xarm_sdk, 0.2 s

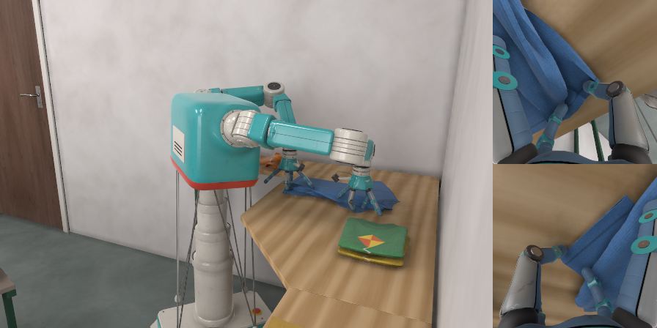R 445 -333 13, 0 -1 -100, 97 23 0, 34, tips 0 -24 123, 96 0 109, 0 23 123, -92 0 112. L 307 -58 19, 0 0 -100, -64 -77 0, 35, tips 0 24 123, 96 0 108, 0 -24 123, -96 0 108. Base. Camera -419 -1432 564, 35 89 -28, 93 -37 0
right.set_servo_cartesian([445.4, -332.9, 13.3, -179.8, 0.3, 103.0])
right.set_gripper_position(229)
right.move_thumb(0.0, -24.0, 123.0)
right.move_index(96.1, 0.0, 108.6)
right.move_middle(0.0, 23.3, 122.7)
right.move_ring(-92.0, 0.0, 112.2)
left.set_servo_cartesian([307.2, -58.3, 18.9, -180.0, 0.1, -39.9])
left.set_gripper_position(235)
left.move_thumb(0.0, 24.3, 123.0)
left.move_index(96.5, 0.0, 108.1)
left.move_middle(0.0, -23.9, 122.7)
left.move_ring(-96.1, 0.0, 108.4)
base.move(0.0, 0.0, 0.0)

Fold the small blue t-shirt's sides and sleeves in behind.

right.set_servo_cartesian([445.2, -332.5, 8.9, -179.8, 0.3, 103.0])
right.set_gripper_position(234)
right.move_thumb(0.0, -23.6, 123.0)
right.move_index(96.6, 0.0, 107.6)
right.move_middle(0.0, 23.1, 123.1)
right.move_ring(-96.0, 0.0, 108.2)
left.set_servo_cartesian([306.5, -58.9, 12.6, -180.0, 0.1, -39.9])
left.set_gripper_position(236)
left.move_thumb(0.0, 23.8, 123.0)
left.move_index(96.5, 0.0, 108.0)
left.move_middle(0.0, -24.1, 122.7)
left.move_ring(-96.2, 0.0, 108.3)
base.move(0.1, 0.0, 0.0)
